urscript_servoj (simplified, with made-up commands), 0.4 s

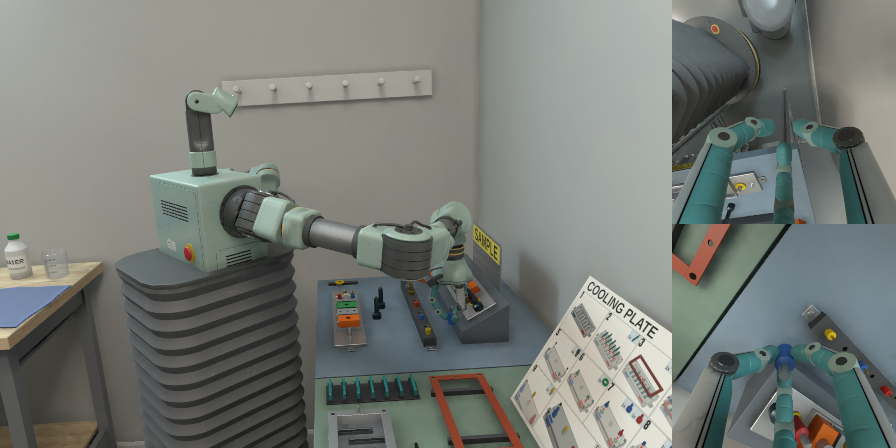R joints 60 79 -63 106 -131 108 108, 399 -475 944, 1 -1 -100, 44 90 0, 15, tips 0 -15 146, 14 9 145, -13 8 146. L joints 83 59 -82 130 -130 115 100, 378 261 985, 0 0 -100, 39 92 0, 23, tips 0 20 147, 17 -10 147, -17 -10 146. Torso joints 401. Base. Camera -593 -1238 1502, 62 74 -25, 76 -65 -6
right: servoj([1.0527, 1.3709, -1.1016, 1.8571, -2.2934, 1.8900, 1.8887])
right: rq_move(228)
right: set_thumb([0.000, -0.015, 0.146])
right: set_index([0.014, 0.009, 0.145])
right: set_middle([-0.013, 0.008, 0.146])
left: servoj([1.4457, 1.0257, -1.4234, 2.2647, -2.2661, 2.0092, 1.7396])
left: rq_move(213)
left: set_thumb([0.000, 0.020, 0.147])
left: set_index([0.017, -0.010, 0.147])
left: set_middle([-0.017, -0.010, 0.146])
set_torso([0.401])
set_base([0.000, 0.000, 0.0000])

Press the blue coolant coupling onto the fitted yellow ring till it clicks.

right: servoj([1.1786, 1.1692, -1.1810, 2.1307, -2.3808, 2.0558, 2.0121])
right: rq_move(213)
right: set_thumb([0.000, 0.012, 0.128])
right: set_index([-0.019, -0.011, 0.119])
right: set_middle([0.020, -0.012, 0.117])
left: servoj([1.4442, 1.0254, -1.4240, 2.2635, -2.2670, 2.0076, 1.7393])
left: rq_move(212)
left: set_thumb([0.000, 0.019, 0.146])
left: set_middle([-0.018, -0.010, 0.147])
set_base([0.000, 0.000, 0.0003])
